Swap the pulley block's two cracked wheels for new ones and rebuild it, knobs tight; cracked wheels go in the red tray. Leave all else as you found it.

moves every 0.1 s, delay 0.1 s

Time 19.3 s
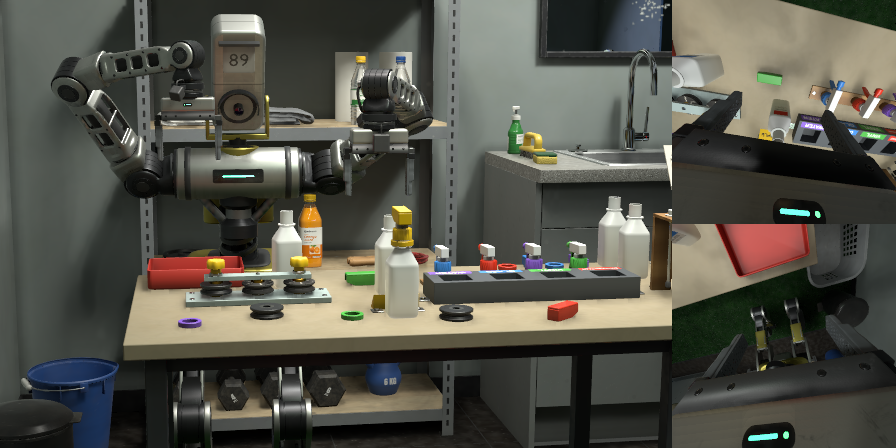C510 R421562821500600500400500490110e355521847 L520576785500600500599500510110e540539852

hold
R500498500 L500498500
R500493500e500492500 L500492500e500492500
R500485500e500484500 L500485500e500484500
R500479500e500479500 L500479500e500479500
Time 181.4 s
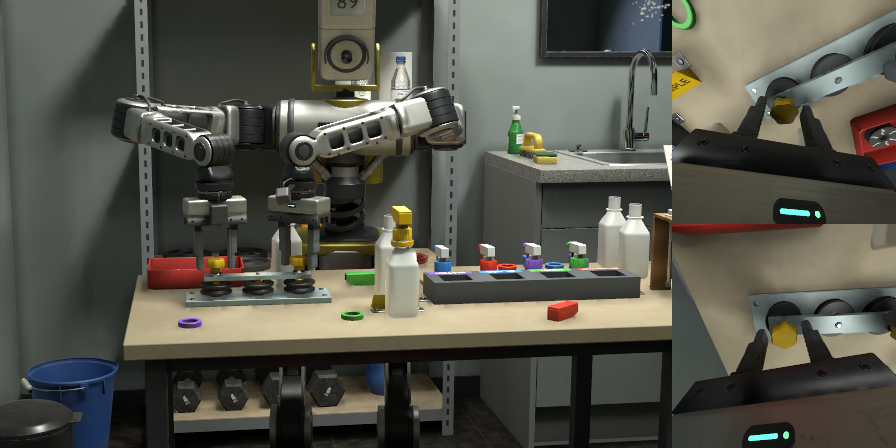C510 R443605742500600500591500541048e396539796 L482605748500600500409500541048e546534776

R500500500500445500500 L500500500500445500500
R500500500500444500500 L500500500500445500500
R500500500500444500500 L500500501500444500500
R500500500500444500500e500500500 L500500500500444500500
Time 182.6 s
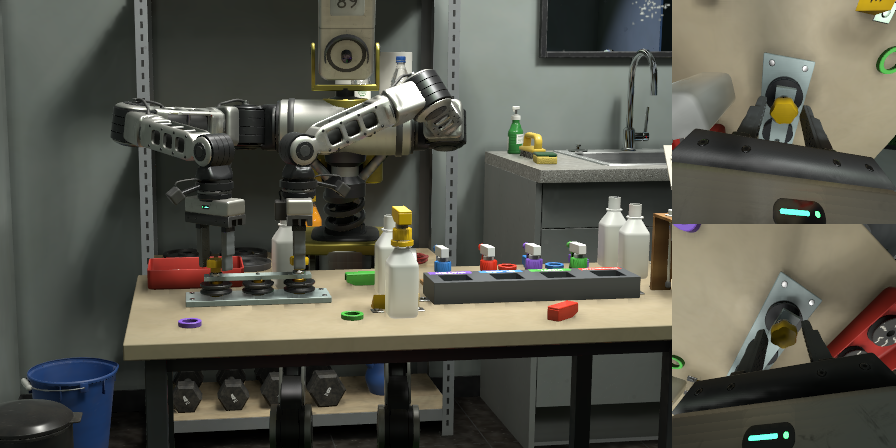C510 R443605742500600500420500561048e396541796 L482605748500600500507500400048e542526779

R500500500500500500460 L500500500500501500460
R500500500500500500466 L500500500500500500460
hold
R500500500500504500500 L500500500500504500500
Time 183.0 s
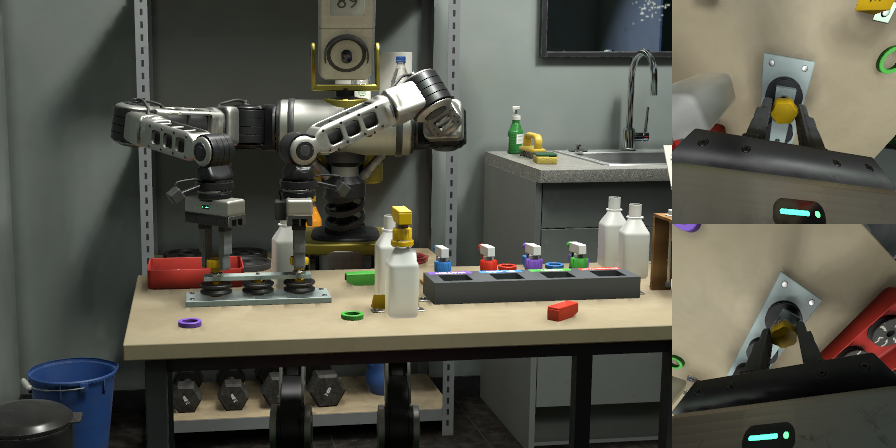C510 R443605742500600500420500560034e396541796 L482605748500600500507500400034e542526779

R500500500500524500500 L500500500500523500500
R500500500500544500500 L500500500500544500500
R500500500500554500500e500495501 L500500500500554500500
R500500500500556500500 L500500500500556500500e503506498
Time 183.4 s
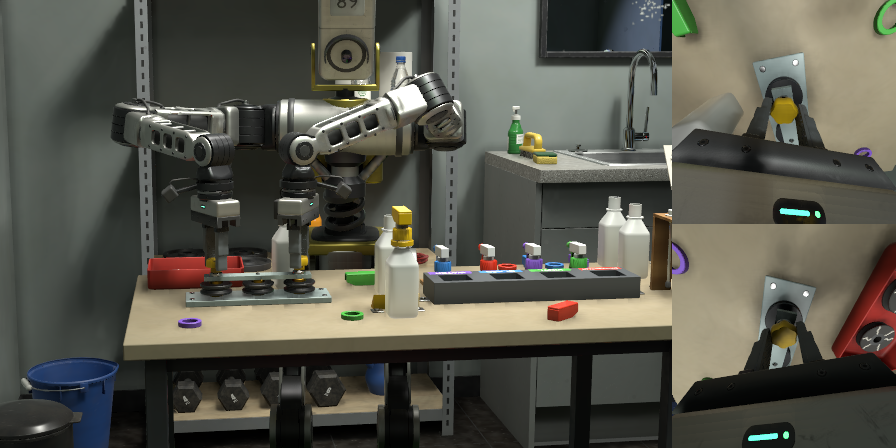C510 R443605742500600500454500589034e396541796 L482605748500600500464500407034e543528778

R500500500500556500500 L500500500500556500500
R500500500500556500500 L500500500500556500500
R500500500500556500500 L500500500500556500500
R500500500500556500500 L500500500500556500500
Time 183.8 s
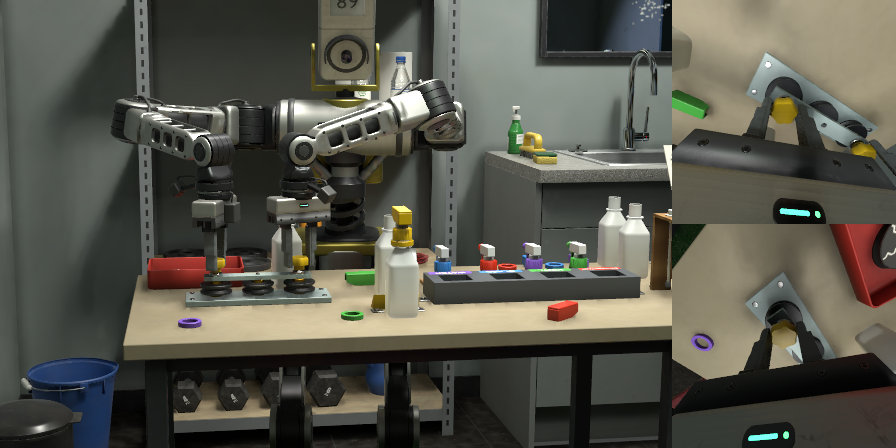C510 R443605742500600500535500594034e396540796 L482605748500600500407500464034e544531777

R500500501500556500500 L500500500500556500500
R500500501500556500500 L500500500500556500500
R500500501500556500500 L500500500500556500500
R500500501500556500500e501495500 L500500500500556500500
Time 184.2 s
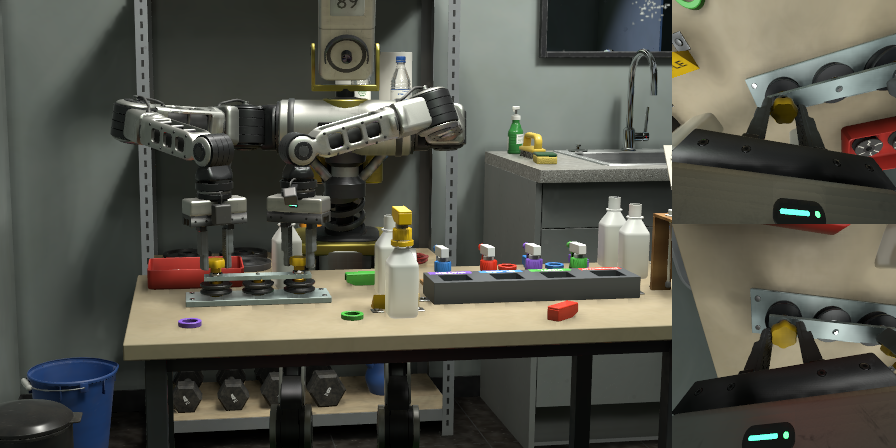C510 R443605742500600500593500537034e396540796 L482605748500600500411500545034e546534777

R500500501500556500500 L500499500500556500500
R500499501500556500500 L500499500500556500500
R500499501500556500500 L500499500500556500500e501503499
R500499501501556500500 L500499500500556500500
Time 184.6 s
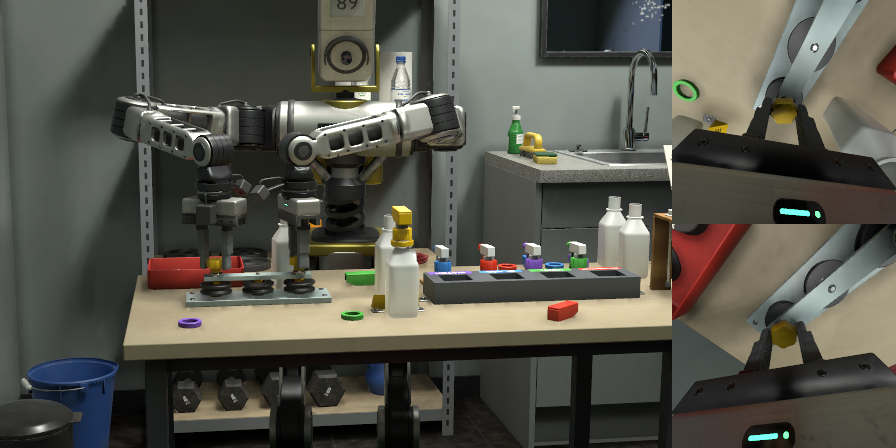C510 R443605742500600500590500456034e396539796 L482605748500600500474500596034e547537776

R500499501501556500500 L500499500500556500500
R500499501500556500500 L500499500500556500500
R500499501500556500500 L500499500500555500500
R500499501501556500500e502495499 L500499500500556500500
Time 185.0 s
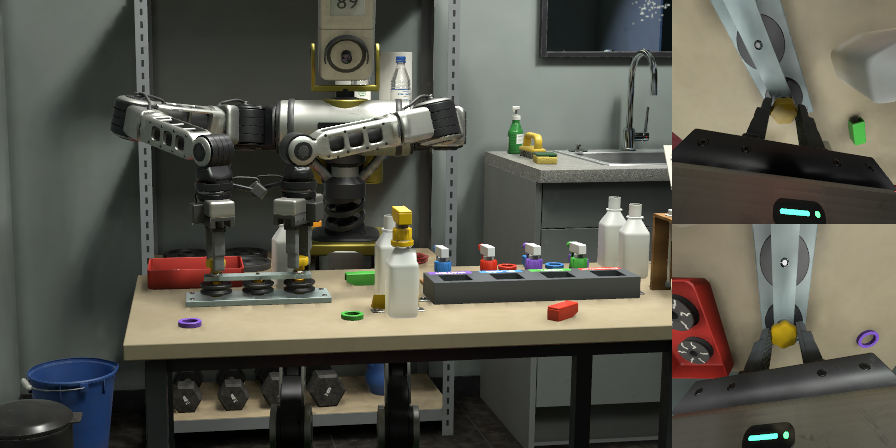C510 R443605742500600500528500404034e396538796 L482605748500600500554500584034e547539776

R501499500500556500500 L500499500500556500500
R501499500500552500514 L500499500500552500514
R500499500500532500500 L500499500500533500500
R500500500500512500500
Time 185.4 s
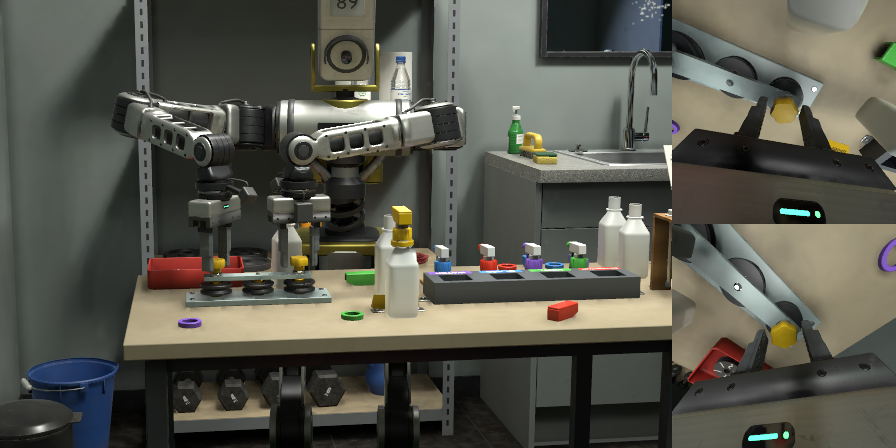C510 R443605742500600500453500412048e397537796 L482604748500600500597500523048e548540775

hold
hold
hold
R500500500500476500500 L500500500500477500500
R500500500500453500500 L500500500500454500500e499493501
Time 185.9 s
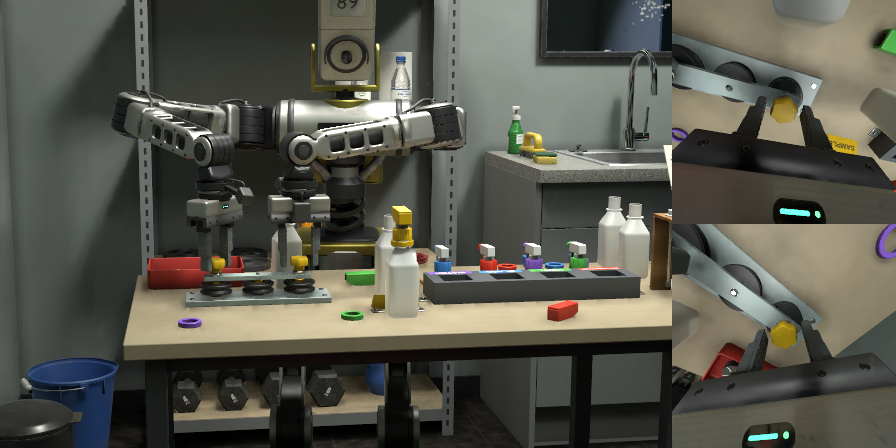C510 R443605742500600500449500414048e397537796 L482604748500600500598500519048e548541775

R499500500500445500500 L500500500500445500500
R500499500500445500500 L500500500500444500500
R500500500500444500500e500500500 L500500500500444500500
R500500500500444500500 L500500500500444500500
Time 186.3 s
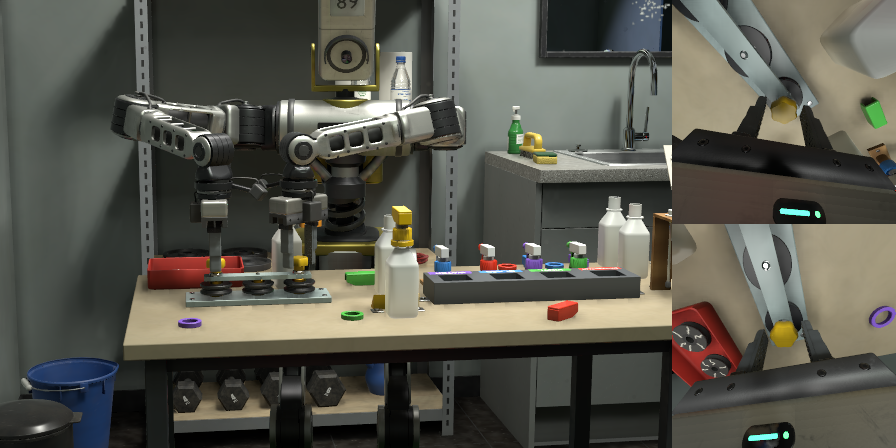C510 R443605742500600500521500402048e397538796 L482605748500600500559500581048e547538776

R500500500500444500500 L500500500500444500500
R500500500500444500500 L500500500500445500500
R500500500500444500500 L500500500500445500500
R500500500500444500500e500500500 L500500500500444500500
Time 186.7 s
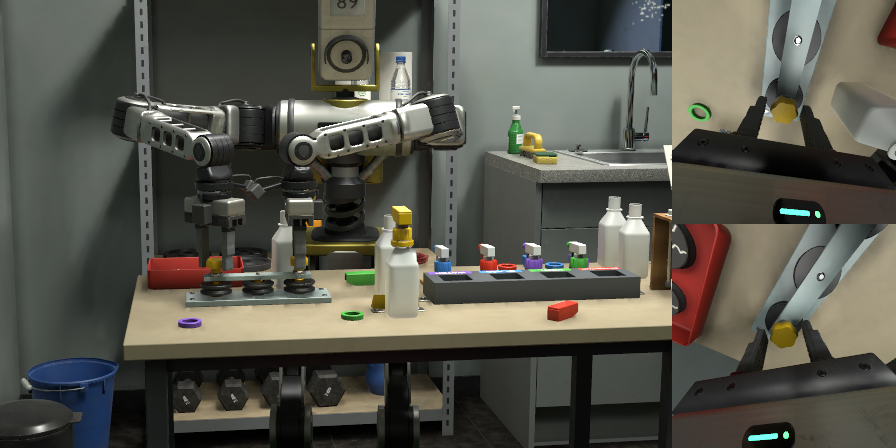C510 R443605742500600500587500451048e396539796 L482605748500600500480500598048e547537776

R500500500500444500500 L500500500500444500500
R500500500500444500500 L500500500500444500500
R500500500500444500500 L500500500500444500500
R500500500500444500500 L500500500500444500500e497492502
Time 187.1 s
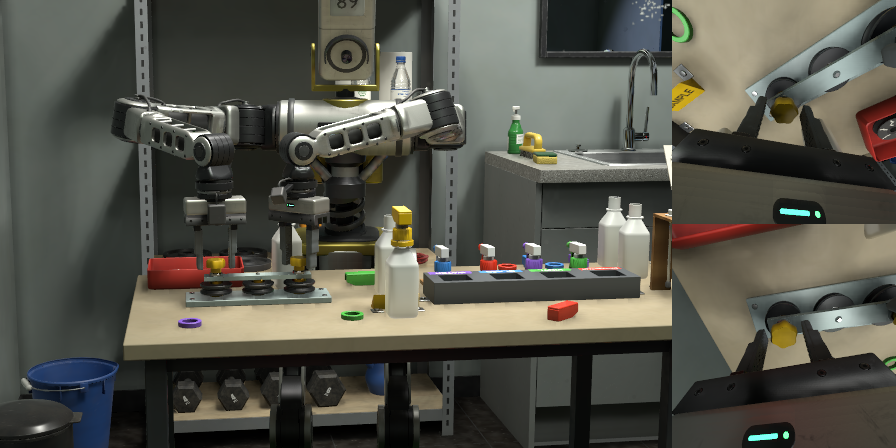C510 R443605742500600501595500531048e396539796 L482605748500600500414500551048e546535776

R500500500500445500500 L500500500500444500500
R500500500500445500500e499500501 L500499500500444500500
R500500500500444499500 L500500500500444500500
R500500500500444499500 L500500500500444500500
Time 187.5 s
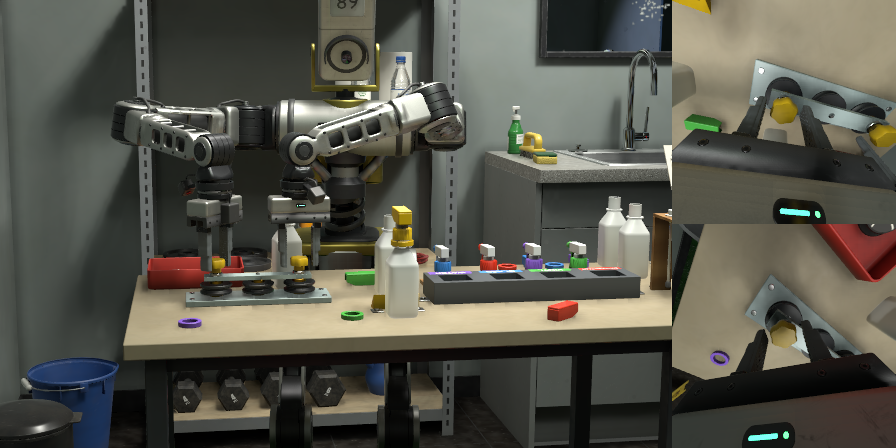C510 R443605742500600500541500591048e396540796 L482604747500600500405500470048e545531777

R500500500500444500500e500501500 L500500500500445500500
R500500500500444500500 L500500500500445500500
R500500500500444500500 L500500501500444500500
R499500500500448500500 L499499500500448500500
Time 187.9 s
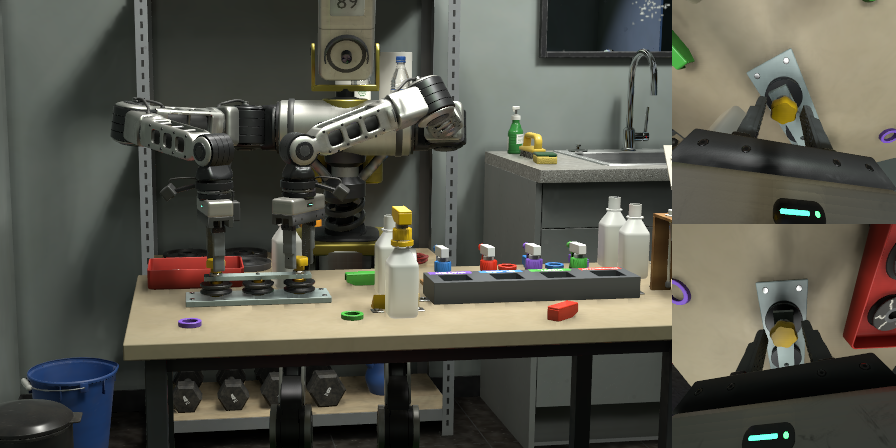C510 R443605742500600500460500591048e396541796 L482605748500600500458500409048e544529778

R500500500499467500500e500499500 L500500500500467500500
L500500500500488500500
R500500500500498500500
R500500500501500500460 L500500500501500500460
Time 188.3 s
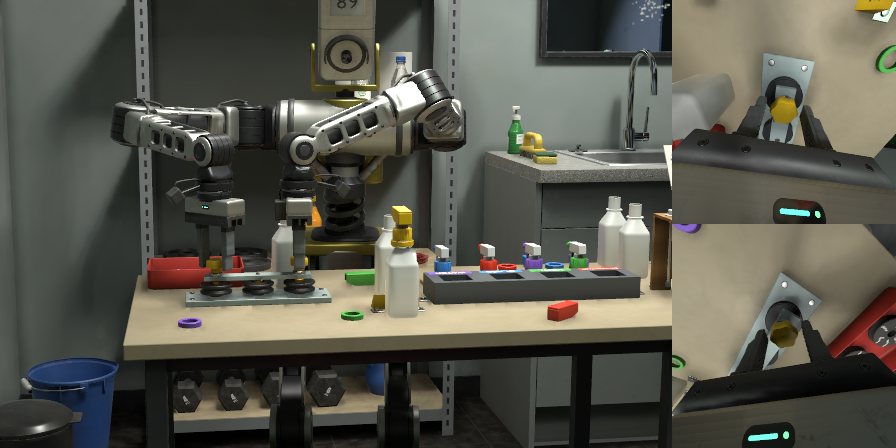C510 R443605742500600500421500561048e396541797 L482604748500600500507500400048e542526779

R500500500500501500460 L500500500500500500460
R500500500500501500460 L500500500500500500460
R500500500500500500490
R500500500500504500490 L500500500500504500500
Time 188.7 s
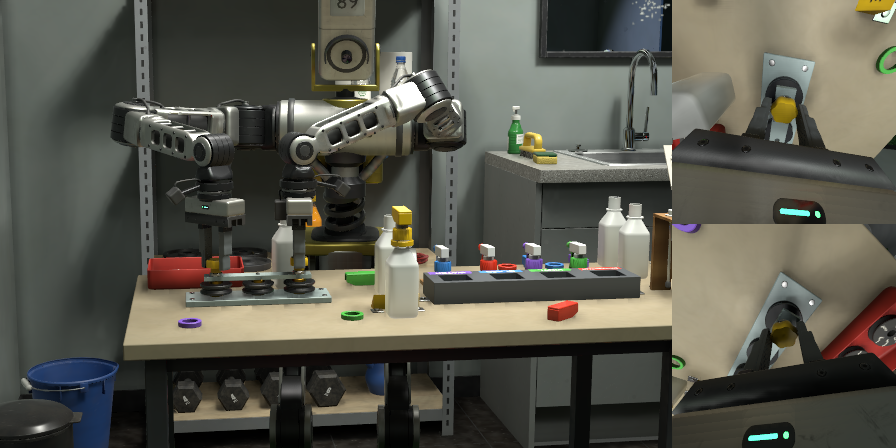C510 R443605742500600500421500561035e396541796 L482604748500600500507500400035e542527779

R500500500500523500490 L500500500500524500500
R500500500500544500500 L500500500500544500500
R500500500500554500500e500498500 L500500500500554500500
R500500500500555500500 L500500500500556500500
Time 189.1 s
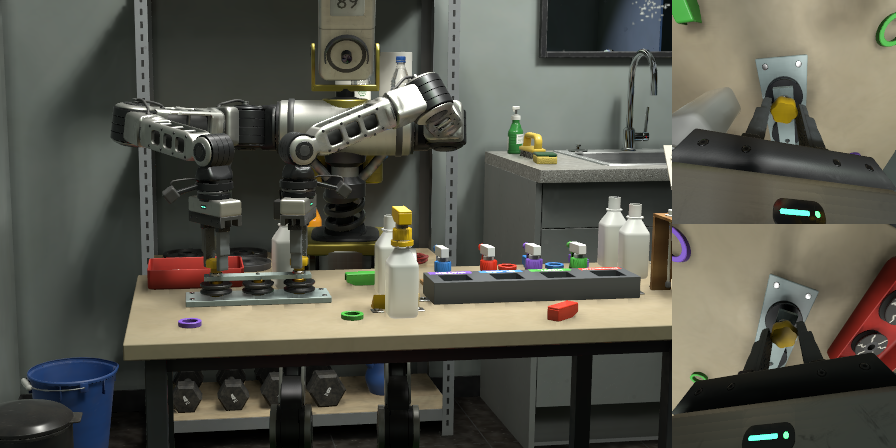C510 R443605742500600500445500584035e396541796 L482604748500600500474500404035e543528778

R500500500500556500500 L500500500500556500500
R500499500500556500500e501496500 L500500500500556500500
R500499500500556500500 L500500500500556500500e502505499
R500499500500556500500 L500500500500556500500
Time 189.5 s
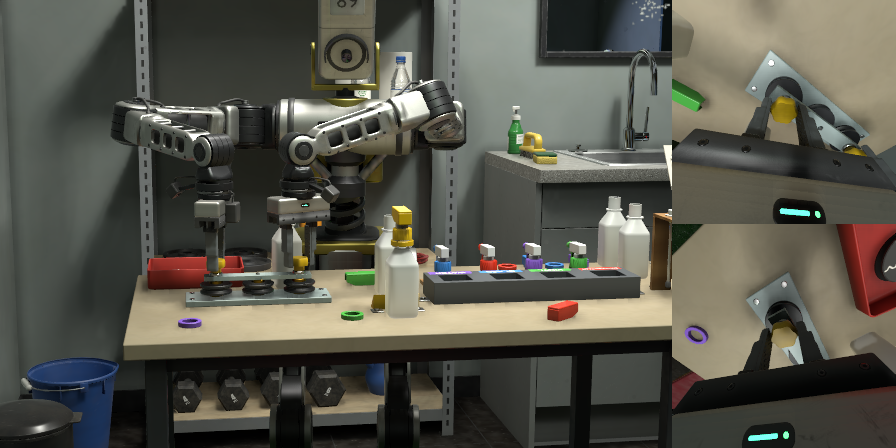C510 R443605742500600500525500597035e396540796 L482605748500600500411500455035e545531777

R500499500500556500500 L500500500500556500500
R500499500500556500500 L500500500500556500500
R500499501500556500500 L500500500500556500500
R500499501500556500500 L500500500500556500500
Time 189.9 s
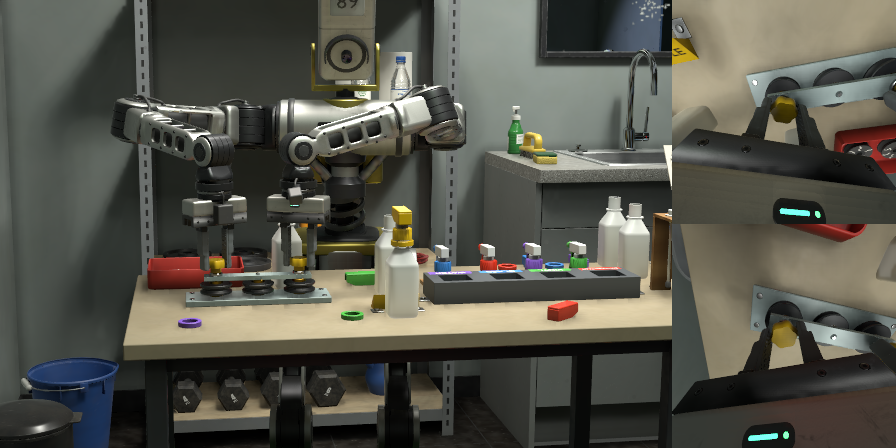C510 R443605742500600500588500547035e396539796 L482605748500600500407500536035e546534777

R500499501500556500500 L500500500500556500500
R500499501500556500500e501495500 L500500500500556500500
R500499501500556500500 L500500500500556500500
R500499501500556500500 L500500500500555500500
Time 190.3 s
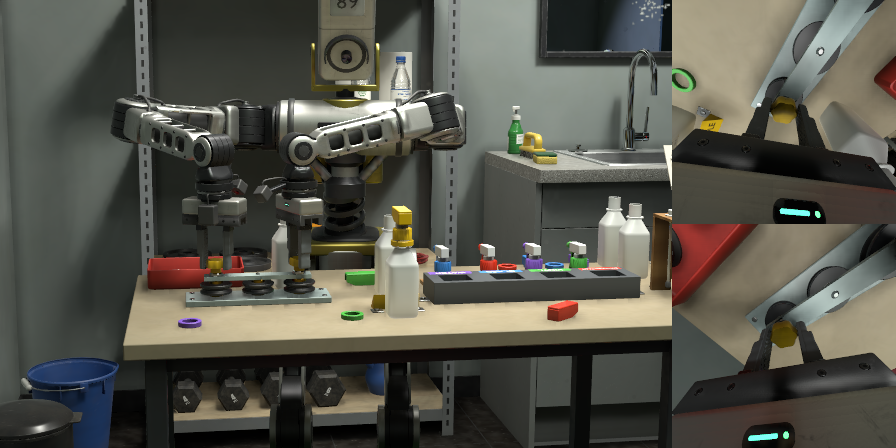C510 R443605742500600500594500466035e396539796 L482605748500600500464500593035e547537776

R500499501500556500500 L500500500500556500500
R500499500500556500500 L500499500500556500500
R500499500500556500500e501494500 L500499500500556500500
R500499500500556500500 L500499500500556500500
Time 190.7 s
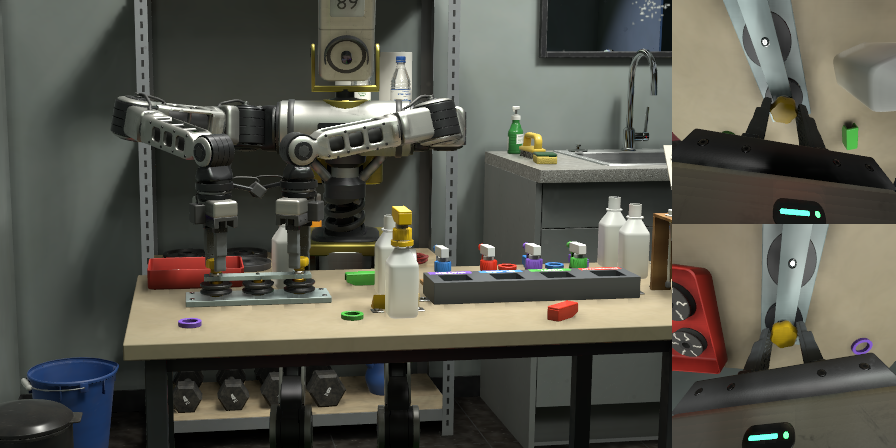C510 R443605742500600500538500407035e397538796 L482605748500600500544500590035e547539776

R500499500500556500500 L500499500500556500500
R500499500500552500513 L500499500500552500513
R500499500500533500500 L500499500500533500500
R500499500500512500500
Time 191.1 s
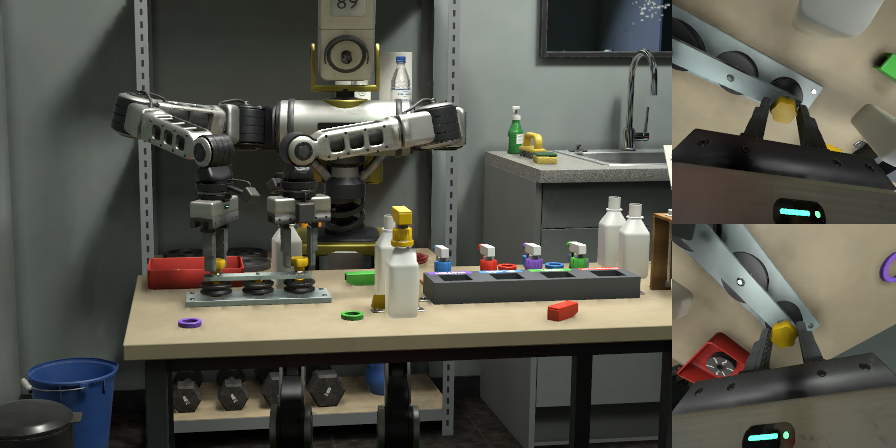C510 R443605742500600500459500409043e397537796 L482604748500600500596500529048e548541775

hold
hold
L500500500500500500500
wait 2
R500500501500479500500 L500500500500479500500
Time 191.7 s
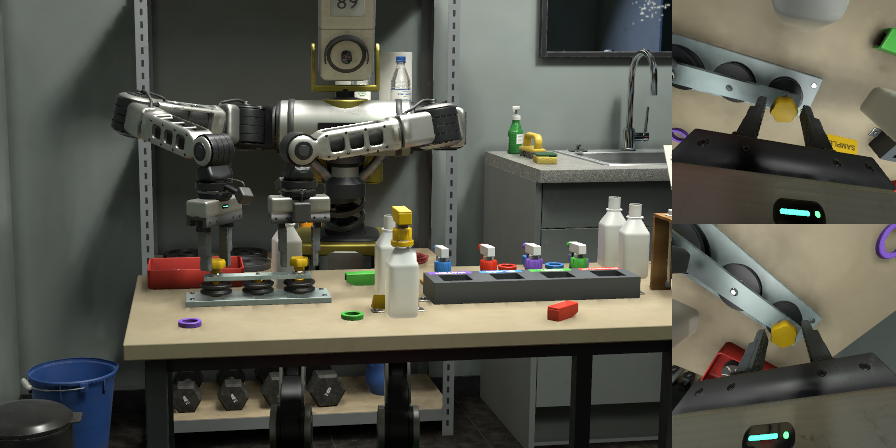C510 R443605742500600500449500414048e397537796 L482604747500600500598500519048e548541775

R500500501500458500500 L500500500500458500500e499493501
R500500500500450500500 L500500500500450500500
R500500500500449500500 L500500500500449500500
R500500500500449500500e500500500 L500500500500449500500
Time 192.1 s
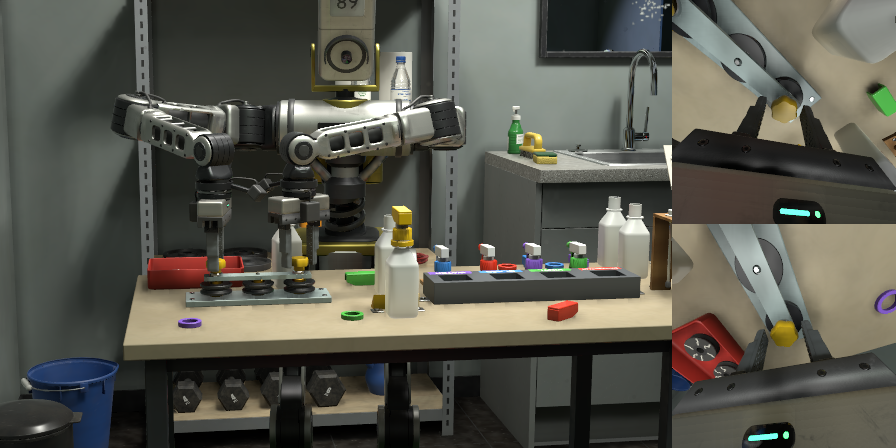C510 R443605742500600500506500400048e397538796 L482604748500600500571500570048e547539776

R500500500500449500500 L500500500500449500500
R501500500500449500500 L500500500500449500500
R500500500500449500500 L499500500500449500500
R500500500500449500500 L500500500500449500500
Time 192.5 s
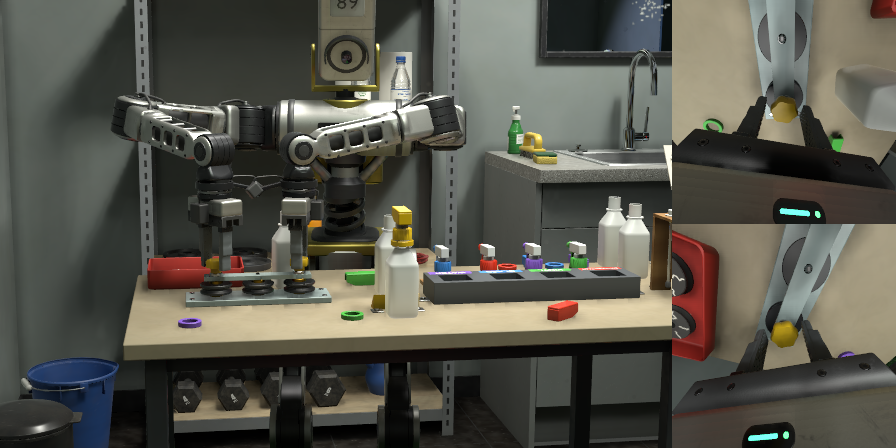C510 R443605742500600500573500432048e397538796 L482604747500600500503500600048e547538776

R500500500500449500500e500500500 L500500500500449500500
R500500500500449500500 L500500500500449500500
R500500500500449500500 L500500501500449500500
R500500500500449500500 L500500500500449500500
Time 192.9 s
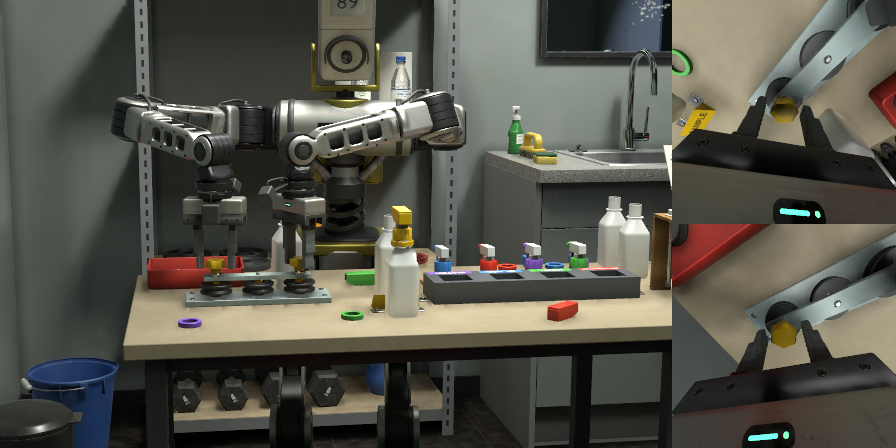C510 R443605742500600500600500501048e396539796 L482604747500600500433500574048e546536776

R500500500500449500500 L500500500500449500500
R500500500500449500500e500500500 L500500500500449500500
R500500500500449500500 L500500500500449500500
R500500500500449500500 L500500500500449500500e496492502
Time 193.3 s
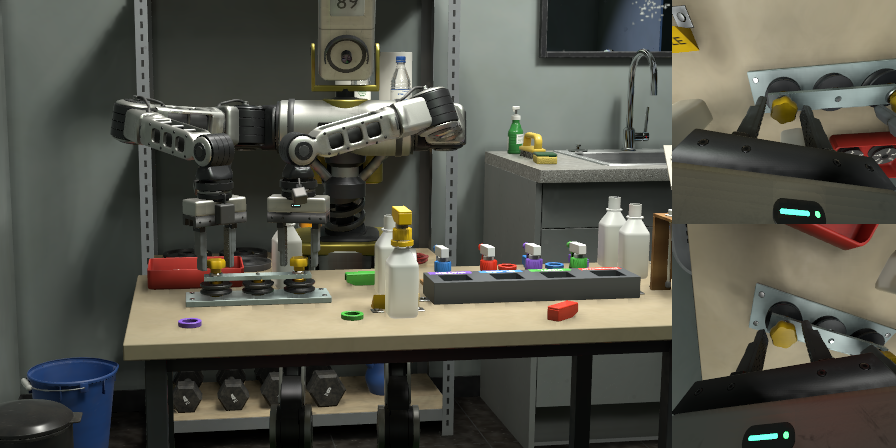C510 R443605742500600500571500570048e396540796 L482605748500600500400500507048e546534776

R500500500500449500500 L500500500500449500500
R500500500500449500500 L500499500500449500500
R500500500500449500500e500500500 L500500500500450500500
R500500500500449500500 L500500500500450500500
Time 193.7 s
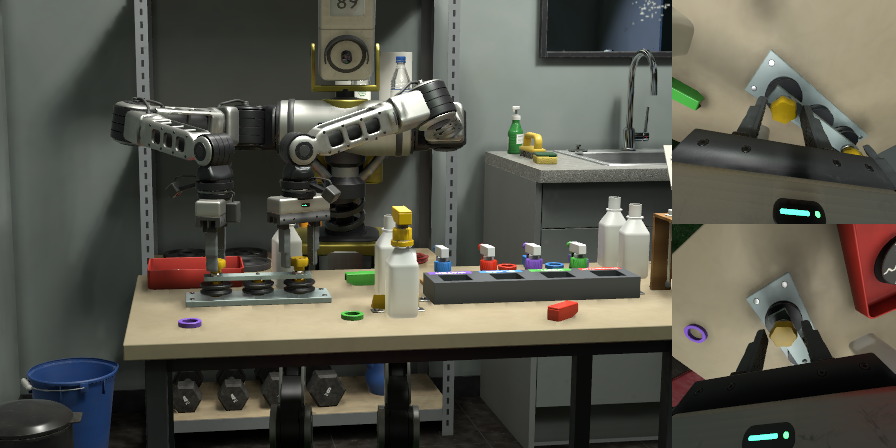C510 R443605742500600500503500600048e396541796 L482604748500600500423500436048e545531777

R500500500500453500500 L500500500500452500500
R500500500500471500500 L500500500500470500500
R500500500500489500500 L500500500500489500500
hold
